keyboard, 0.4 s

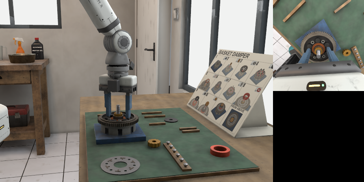R -57 249 847, 0 100 -1, 95 0 -32, 56. Base. Camera 1155, 0 21 98, 100 0 0

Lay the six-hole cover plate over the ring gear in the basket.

> d3 r27 s35 z40
